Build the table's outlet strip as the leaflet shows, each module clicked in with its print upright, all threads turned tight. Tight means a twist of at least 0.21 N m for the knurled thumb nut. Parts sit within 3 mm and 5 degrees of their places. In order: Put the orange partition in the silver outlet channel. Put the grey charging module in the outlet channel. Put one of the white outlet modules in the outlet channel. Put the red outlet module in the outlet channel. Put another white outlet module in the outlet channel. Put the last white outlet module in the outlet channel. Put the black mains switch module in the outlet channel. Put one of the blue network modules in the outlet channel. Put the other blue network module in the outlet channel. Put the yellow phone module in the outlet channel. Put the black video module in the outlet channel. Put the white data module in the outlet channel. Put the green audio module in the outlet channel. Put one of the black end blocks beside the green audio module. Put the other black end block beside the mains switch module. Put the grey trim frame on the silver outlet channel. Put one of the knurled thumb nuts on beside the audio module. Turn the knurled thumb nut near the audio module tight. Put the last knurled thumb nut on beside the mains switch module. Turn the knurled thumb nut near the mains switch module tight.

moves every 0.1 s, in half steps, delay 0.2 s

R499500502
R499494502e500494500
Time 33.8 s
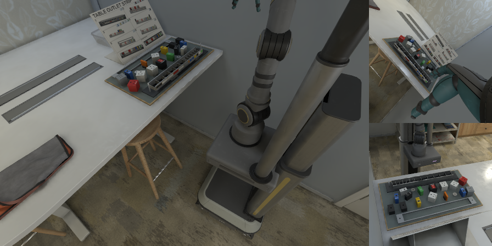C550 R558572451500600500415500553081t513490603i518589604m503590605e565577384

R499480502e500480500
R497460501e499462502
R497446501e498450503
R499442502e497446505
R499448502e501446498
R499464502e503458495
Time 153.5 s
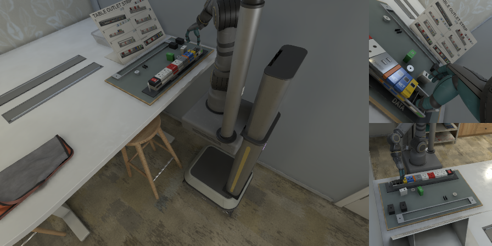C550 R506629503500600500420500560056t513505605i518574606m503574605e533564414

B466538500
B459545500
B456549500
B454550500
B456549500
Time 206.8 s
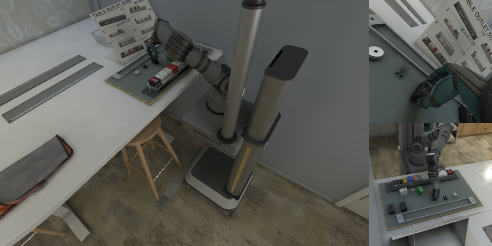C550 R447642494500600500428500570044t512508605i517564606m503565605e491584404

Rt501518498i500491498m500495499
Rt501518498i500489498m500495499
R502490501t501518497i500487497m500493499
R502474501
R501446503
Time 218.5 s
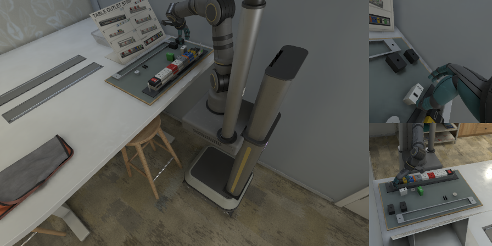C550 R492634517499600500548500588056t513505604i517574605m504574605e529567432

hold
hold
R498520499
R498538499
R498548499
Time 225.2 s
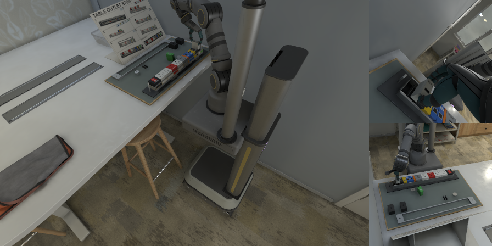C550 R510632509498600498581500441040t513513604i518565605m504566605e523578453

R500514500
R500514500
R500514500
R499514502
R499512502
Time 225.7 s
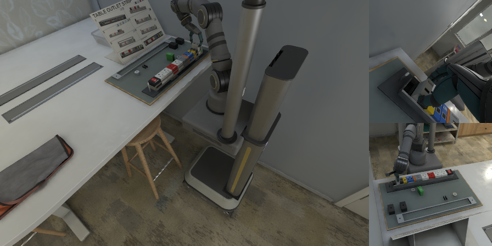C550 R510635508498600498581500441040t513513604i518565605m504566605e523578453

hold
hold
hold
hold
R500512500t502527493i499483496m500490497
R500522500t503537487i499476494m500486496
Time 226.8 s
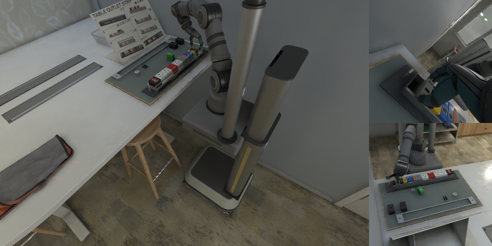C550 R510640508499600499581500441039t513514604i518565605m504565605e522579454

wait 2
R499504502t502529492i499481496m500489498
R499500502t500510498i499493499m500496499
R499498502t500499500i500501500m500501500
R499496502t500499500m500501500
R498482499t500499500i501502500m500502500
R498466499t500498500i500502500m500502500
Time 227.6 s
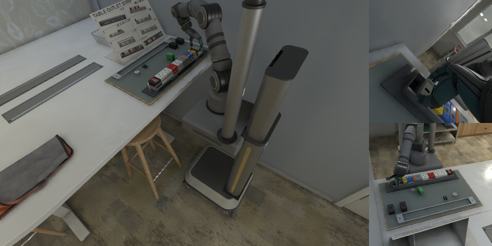C550 R510641509499600498581500441042t513512604i518567605m504567605e522579454

R496452500500496500500t500494500i500505500m500505500
R494450499500486500500t500491500i500508500m500508500
R485464498500466500500t500494500i500505500m500505500
R478482494502444501500m500502500
R467494492502424501500t500501500
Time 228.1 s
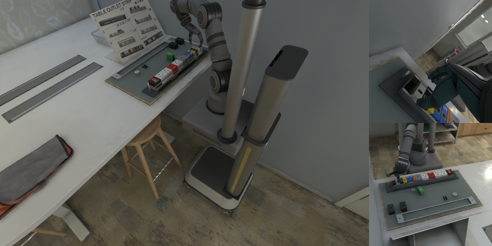C550 R509634508498600499583501444056t513505604i518573605m504573605e522578453

R464500490502410501500t500501500
R461500491503404499500
R459500490503402499500
R459498490503402499500
R459498490502402501500
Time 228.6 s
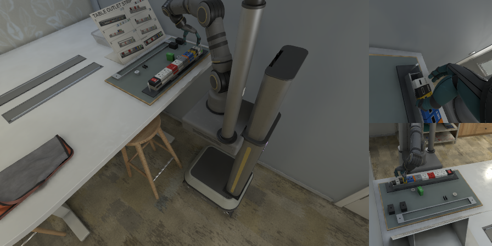C550 R502633507499600499600501498057t513505604i518574605m504574605e522573444

R459500490502402501500
R459500490502402501500
R459500490500402500500
R459498490500402500500
R459500490500404500500
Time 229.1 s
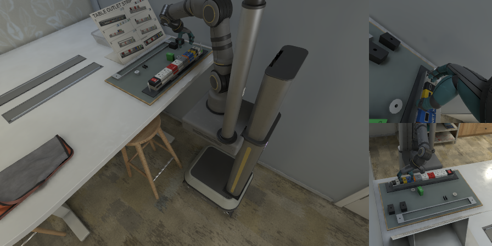C550 R494633505499600499577501564057t513505604i518574605m504574605e527567431

R459500490502404501500
R461500491502402501500
R461498491501402503500
R460498493499402502500
R460500493499402502500
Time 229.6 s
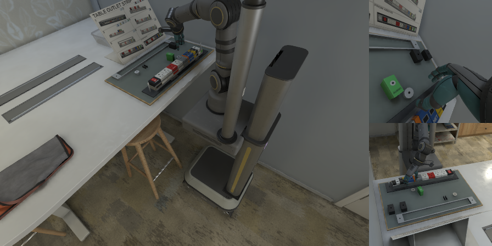C550 R485633502500600500516500599057t513505604i518574605m504574605e532564419

R458500492500402500500
R460500493502402501500
R460498493501404503500
R460500493501406503500
R462502494499416502500
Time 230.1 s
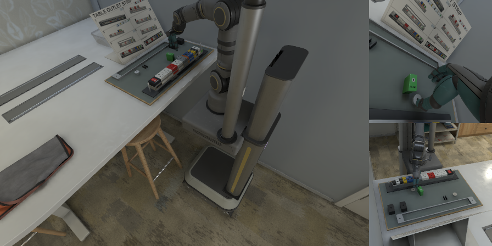C550 R477633500501600500448500585057t513505604i518574605m504574605e535564416

R468506495499430502500
R479512497499452502500
R489516498
R496514500500490500500
hold
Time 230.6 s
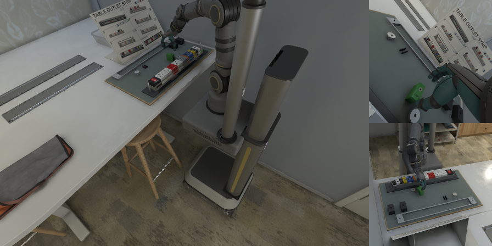C550 R471634499500600500413500549057t513505604i518574605m504574605e532564423

hold
hold
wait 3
R502518501
R502536501
R502544501
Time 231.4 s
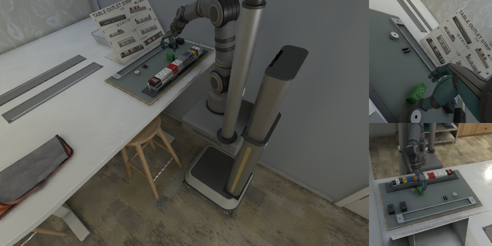C550 R471635499500600500412500547057t513505604i518574605m504574605e532565424

R499538502
R499524502
hold
hold
hold
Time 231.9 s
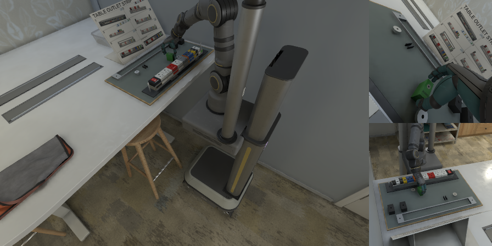C550 R471643499500600500412500547057t513505604i518574605m504574605e531565426

hold
Rt500506500i500494500m500495500
hold
Rt500506500m500495500
Rt500505500i500495500m500495500
Rt500504500i500495500m500495500
Rt500504500i500495500m500495500
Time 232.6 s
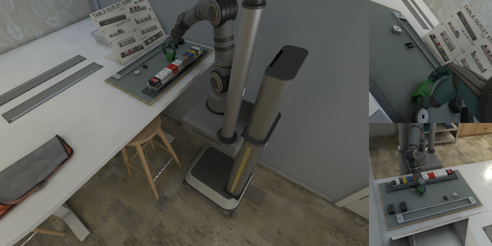C550 R471643499500600500412500547047t513510604i518569605m504570605e530565426

Rt500502500i500499500m500499500
Rt500509499i499496499m500498499
Rt501516498i499492499m500497499
Rt501517498i499490499m500495499
R500492500t501517497i500489499m500494499
R500478500i500488498m500493499
R499452502
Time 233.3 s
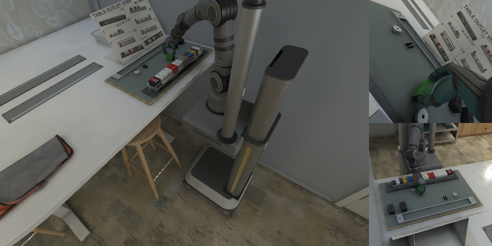C550 R471643499500600500412500547040t513513604i517566605m504567605e530565426

R499426502
R509414505
R525424508500502500500
R554446518499506502500
R588472531499510502500
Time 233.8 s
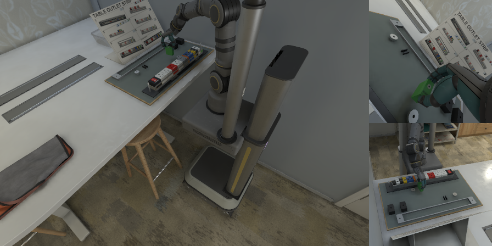C550 R471631499500600501412500547040t513513604i518565605m504566605e532564423

R615488542500512500500
R632498547498514499500
R637500548498514499500
R635500547498514499500
R620502540500512500500
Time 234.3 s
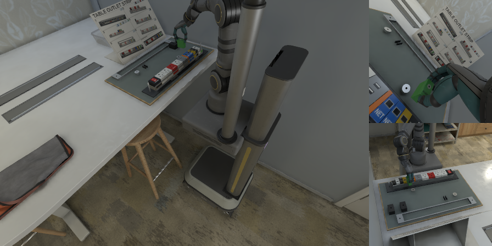C550 R491626506500600500415500553040t513513604i518565605m504566605e536564420

R593506531501510498500
R558512520
R528518512501504498500
R509516505
hold
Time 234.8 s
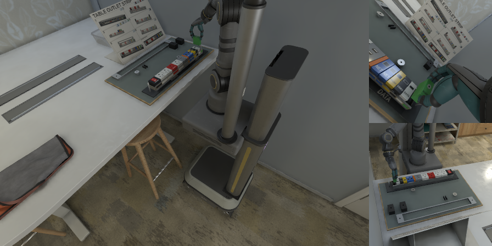C550 R512627513500600500419500559040t513513604i518565605m504566605e537564423

R500504500
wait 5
R499500502
R499502502498500499500
R499506502
R499510502
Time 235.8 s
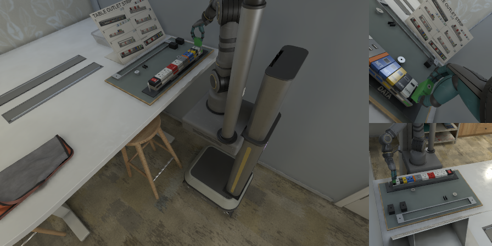C550 R513629513500600501420500560040t513513604i518565605m504566605e537564423

R497512501
R497512501
R498512499
R500512500
R500512500
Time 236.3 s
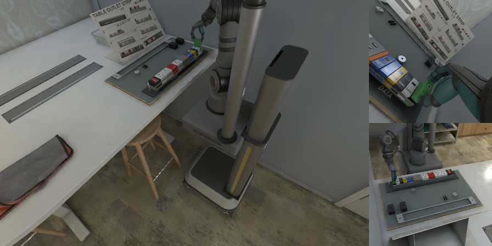C550 R513631513500600500420500560040t513513604i518565605m504566605e537564424

R499512502
R499514502
R499514502
R500512500
R500512500
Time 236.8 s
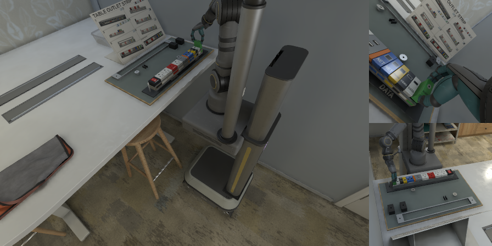C550 R513633513500600500420500560040t513513604i518565605m504566605e536564425

R500512500
R499514502
R499512502
hold
hold
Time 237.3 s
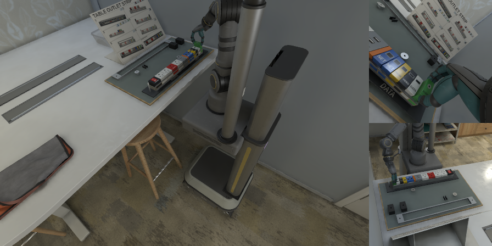C550 R513636513500600500420500560040t513513604i518565605m504566605e536565425

hold
R500512500t501521496i500487498m500493499
R500522500t502533490i499479495m500489497
R500530500t503537487i499476493m500487496
R500532500t503538486i499475493m500486496
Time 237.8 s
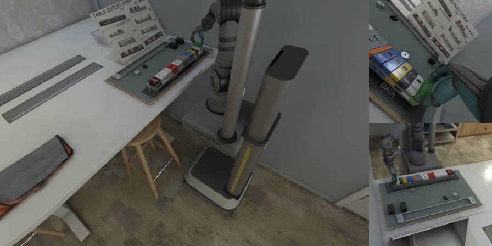C550 R513637513500600500420500560040t513513604i518565605m504566605e536565426

R499530502
R499522502
R499518502
hold
hold
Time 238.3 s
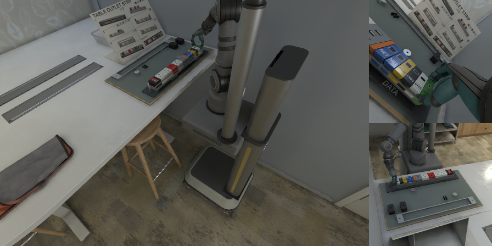C550 R513641513500600500420500560039t513514604i518565605m503566605e536565427

R499506502t502529492i499481496m500489498
R499502502t501510498i500493499m500496499
R499500502t500499500i500501500m500501500
R499496502t500499500i500501500m500501500
R499480502t500499500i500502500m500502500
R498462503504500498500t500499500i500502500m500502500
R491452511t500494500i500506500m500505500
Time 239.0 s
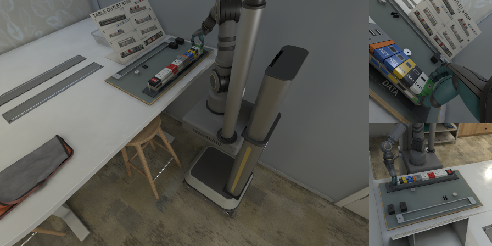C550 R513641513500600500420500560043t513512604i518567605m503567605e536565427

R480456526506500497500t500489500i500510500m500510500
R457470558505500496500i500509500
R432486588506500494500t500494500i500505500m500505500e477518570
R412496615506500494500i500501500
R402500628506500497500
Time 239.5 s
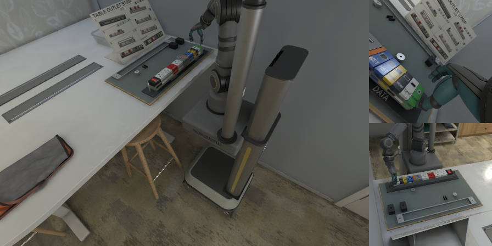C550 R510633516502600503420500560061t512503604i518576605m503576605e535565427

R400500631508500498500t500501500
R403502626508500498500
R419508603508500498500
R441516577506500497500
R466522543506500497500
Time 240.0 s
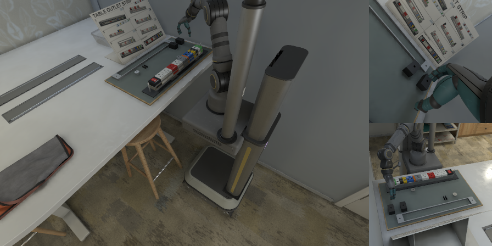C550 R491632541506600506420501560064t512501604i518577605m503577605e527575449

R486524520506500497500
R495518504
hold
R500502500503500499500
hold
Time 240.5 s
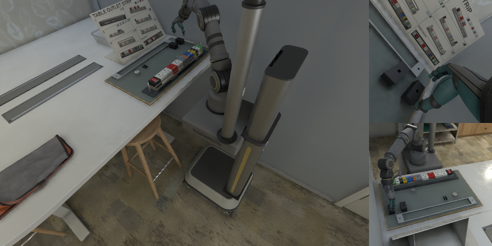C550 R484636551508599510420501560063t512501604i518577605m503577605e522582458

hold
hold
hold
R499518502
R501534503
R501548503
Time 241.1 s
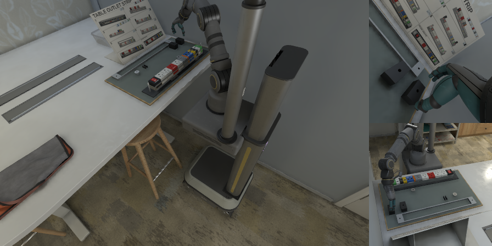C550 R484637551508599511420500560063t512501604i518577605m503577605e522582457

R502548501500502500500
R500538500
R500528500
R500516500
hold
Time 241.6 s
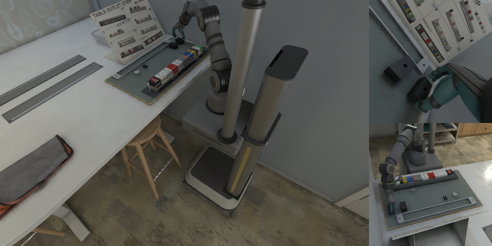C550 R484645552508599511420500560063t512501604i518577605m503577605e522583459

hold
hold
Rt500503500i500497500m500497500
Rt500505500i500495500m500495500
Rt500505500i500495500m500495500
Rt500505500i500495500m500495500
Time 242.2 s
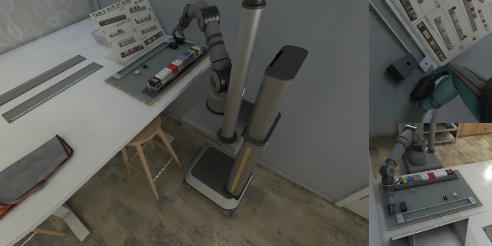C550 R484647551508599511420500560061t512503604i518576605m503576605e522583459

Rt500505500i500495500m500495500
Rt500505500i500495500m500495500
Rt500499500i500495500m500495500
Rt501510499i500494499m500497499
Rt501523497i500488499m500494499
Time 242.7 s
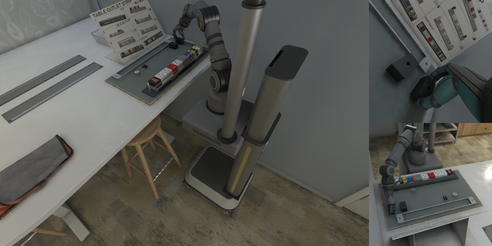C550 R484647552508599511420500560049t513507604i518569605m503569606e522583459

Rt502533493i499483497m500492498
R500496500i499482497m500491498
R500482500t502531492i499479496m500488497
R500464500
R498434499
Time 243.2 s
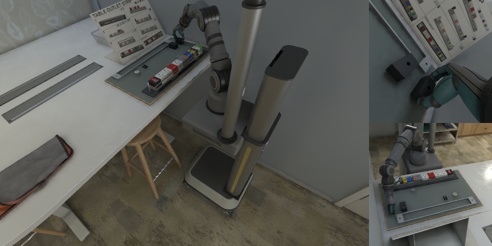C550 R484647552508599511420500560046t513510604i517568605m503569605e522583459

R502414497
R514412485
R534428469
R562454441
R585478418
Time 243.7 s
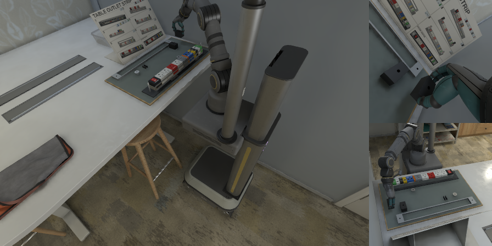C550 R485633550508599511420500560046t513510604i517568605m503569605e522581457

R603492400
R608498394
R608500394
R602502402
R581506422
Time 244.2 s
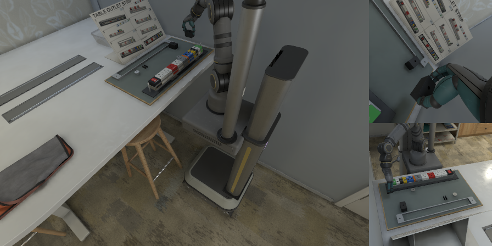C550 R504629533508599512420499560046t513510604i517568605m503569605e531569440

R557508446
R531508472
hold
hold
hold
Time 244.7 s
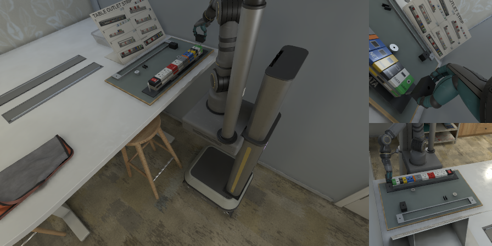C550 R518630519508599512420500560046t513510604i517568605m503569605e537565425

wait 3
R499500502497498501500
R501502503
R501506503496498502500
R501510503
R500512500
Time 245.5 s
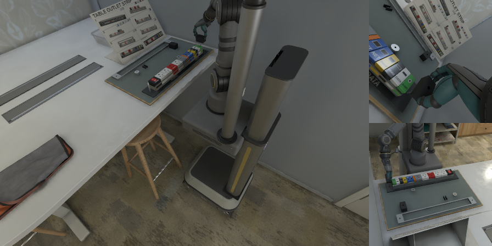C550 R518630519508599510420500560046t513510604i517568605m503569605e537565425

R500514500
R500516500
R499516502
R499512502
hold
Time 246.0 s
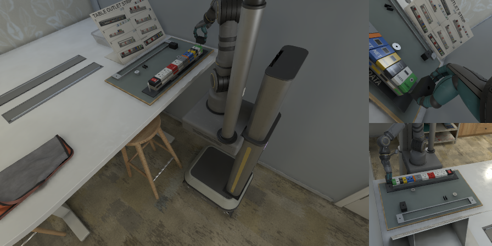C550 R518632519507599509420500559046t513510604i517568605m503569605e537565426

hold
hold
R499516502
R499532502
R498544499
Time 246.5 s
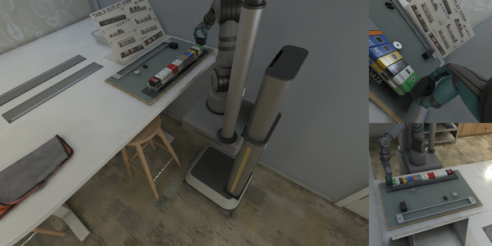C550 R518634519507599509420500559046t513510604i517568605m503569605e537565427

R498542499t501531493
R500538500
R500532500
R499526502
R499518502
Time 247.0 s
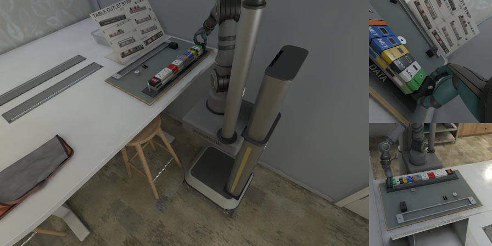C550 R518642519507599509420500559046t512510604i517568605m503569605e536565429

R499512502
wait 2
Rt502524496i500485498m501491499
Rt500508500i500495500m500497500
R500500500t500499500i500501500m500501500
Rt500499500i500501500
Rt500499500i500502500m500502500
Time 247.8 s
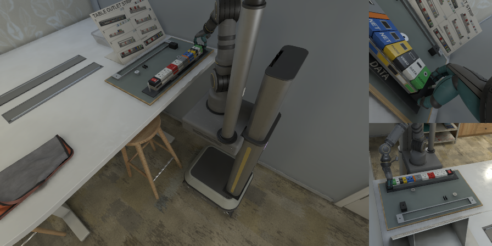C550 R518645519507599509420500559047t511509605i518568605m503569605e536566431

Rt500498500i500502500m500502500
Rt500494500i500505500m500506500
Rt501492500i500509500m500509500
Rt501495500i500506500m500506500
Ri500502500m500502500
hold
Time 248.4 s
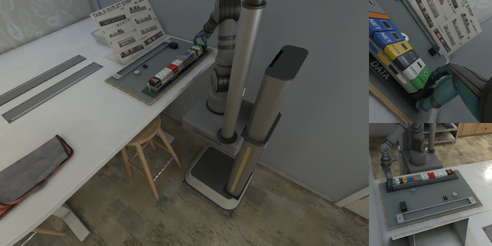C550 R518645519507599509420500559060t511503605i518575606m503576605e536566430

Rt501501500
hold
R499498502
R499496502
R499482502
R499466502497500501500
R499444502496500502500
R494432503495500504500
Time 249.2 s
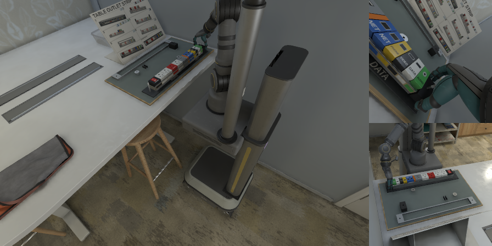C550 R518644519507599509420500559064t513501605i518577605m503578605e536566430

R474442513495500504500
R447462522495500504500
R412486536
R383494550496500502500
R365500556496500502500
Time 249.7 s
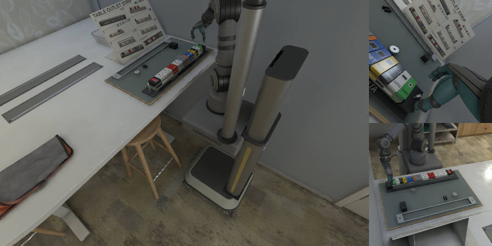C550 R513633521505600506420500559064t513501605i518577605m503578605e536565429

R356500559495500504500
R360500557
R369502553497502505500
R397508541497502505500
R429516530497502505500
